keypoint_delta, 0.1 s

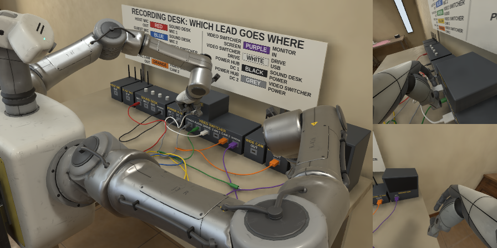R 284 517 739, -6 91 42, 99 0 12, 10, tips 17 32 122, 18 69 124, 7 47 80, -11 43 71. L 31 636 1338, 26 93 27, 73 0 -68, 2, tips 18 -39 121, 22 -65 123, 7 -48 69, -11 -45 62. Base. Camera 1609, 0 45 89, 100 0 0

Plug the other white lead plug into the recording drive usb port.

R501500501504501499495501498t500500500m500500500r500500500 L507500506497499503504499497t502481492i500520489m500500499r500499499 B500500500
